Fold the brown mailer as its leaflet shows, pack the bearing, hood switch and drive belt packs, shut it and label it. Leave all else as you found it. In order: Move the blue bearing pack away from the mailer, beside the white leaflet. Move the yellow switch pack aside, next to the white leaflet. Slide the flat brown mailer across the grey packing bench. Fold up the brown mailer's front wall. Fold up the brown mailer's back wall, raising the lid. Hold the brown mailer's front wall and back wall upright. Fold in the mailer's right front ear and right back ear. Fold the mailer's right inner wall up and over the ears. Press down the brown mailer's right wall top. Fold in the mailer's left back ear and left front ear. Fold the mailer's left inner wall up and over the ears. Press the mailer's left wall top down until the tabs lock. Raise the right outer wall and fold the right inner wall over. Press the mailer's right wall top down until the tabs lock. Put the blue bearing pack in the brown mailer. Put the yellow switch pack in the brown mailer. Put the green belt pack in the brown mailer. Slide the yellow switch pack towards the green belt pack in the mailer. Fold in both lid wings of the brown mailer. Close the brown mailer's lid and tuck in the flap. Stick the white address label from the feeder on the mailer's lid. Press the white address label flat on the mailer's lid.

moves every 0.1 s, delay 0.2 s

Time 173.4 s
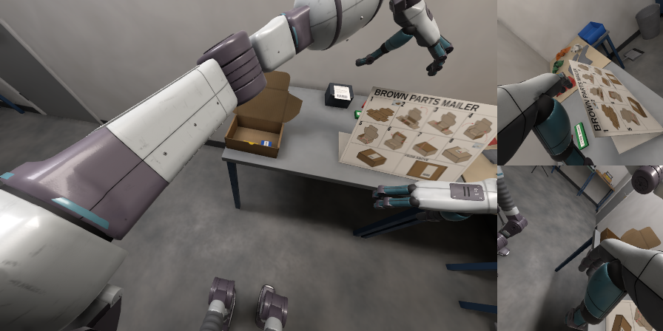C557 R603611286505599512407500536087t521504653i530611655m506611654e660511176 L613569385503599512403500526119t521544630i530340631m506339631e489547338

B550465500
B549466500
B547467500
B543470500
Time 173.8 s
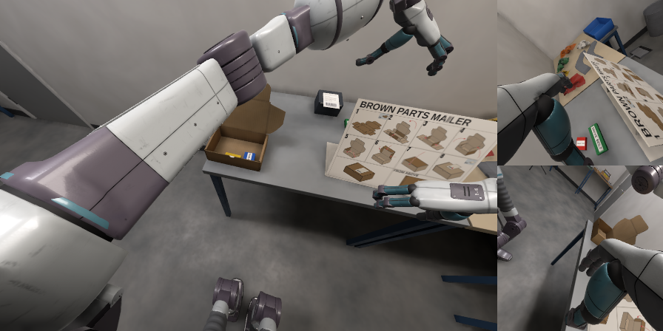C557 R603611286505599512407500536087t521504653i530611655m506611654e659511176 L613569385503599512403500526119t521544630i530340631m506339631e489546337

B537474500
L498498498 B529479500
B521485500
B513491500
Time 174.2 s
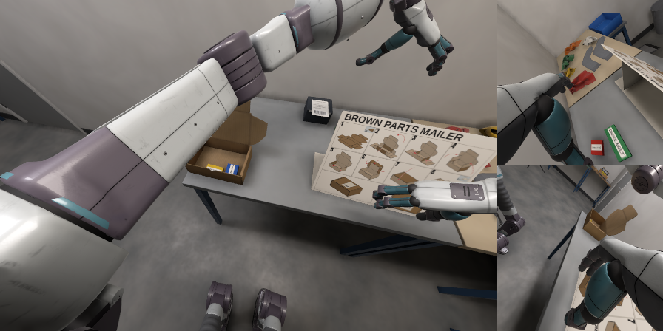C557 R603611286504599511407500536087t521504653i530611655m506611654e660511176 L612570384503599512403500526119t521544630i530340631m506339631e489546337

hold
hold
hold
hold
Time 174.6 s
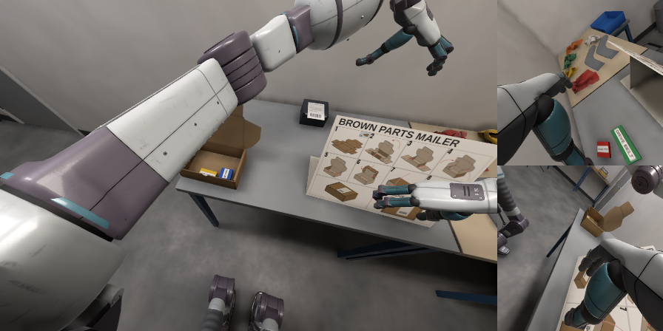C557 R603611286504599511407500536087t521504653i530611655m506611654e661511178 L612569384503599512403500526119t521544630i530340631m506339631e491546339

hold
hold
hold
hold
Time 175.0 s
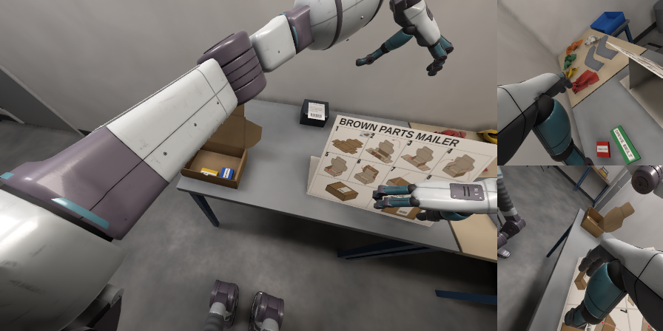C557 R603611286505599511407500536087t521504653i530611655m506611654e662511178 L613569384503599512403500526119t521544630i530340631m506339631e491546339

hold
hold
hold
Le494489503
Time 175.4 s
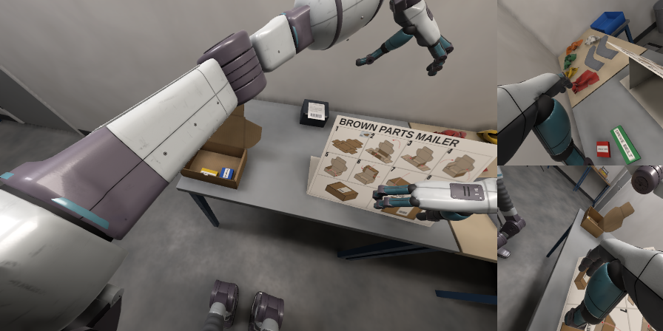C557 R603611286505599512407500536087t521504653i530611655m506611654e662511178 L613569385503599512403500526119t521544630i530340631m506339631e491546340

Le490478506
L500498500e490474506
Le491477504
Le491476503
